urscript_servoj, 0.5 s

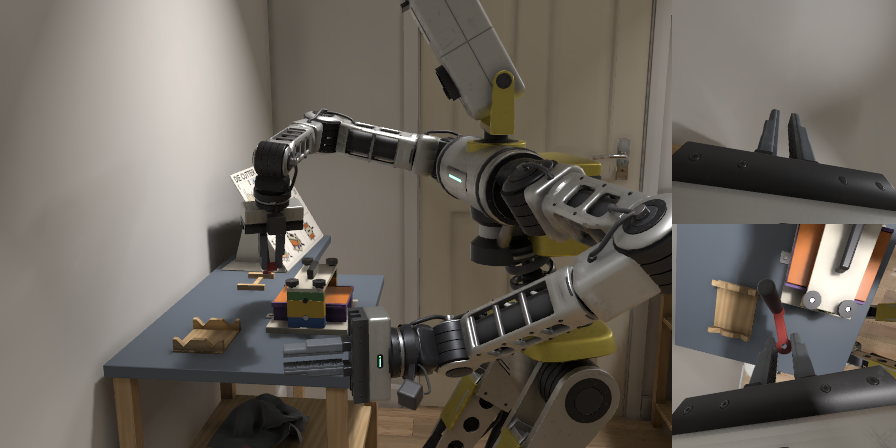R joints 104 24 -100 96 -85 95 150, 446 -103 168, 5 -22 -97, -98 -20 -1, 19. L joints 57 96 -101 131 -59 -53 43, 429 369 169, 100 0 0, 0 0 100, 13. Torso joints 379. Base. Camera 457 1155 511, -11 -97 -21, -99 11 -2
servoj([1.8128, 0.4116, -1.7491, 1.6825, -1.4804, 1.6587, 2.6143]) # right
rq_move(212) # right
servoj([1.0003, 1.6695, -1.7543, 2.2914, -1.0224, -0.9304, 0.7520]) # left
rq_move(225) # left
set_torso([0.379])
set_base([0.000, 0.000, 0.0000])

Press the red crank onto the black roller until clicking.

servoj([1.7327, 1.0985, -1.6046, 2.0083, -1.3044, 1.4449, 2.4665]) # right
rq_move(255) # right
servoj([1.0005, 1.6699, -1.7541, 2.2925, -1.0201, -0.9312, 0.7500]) # left
set_base([0.000, 0.000, -0.0003])
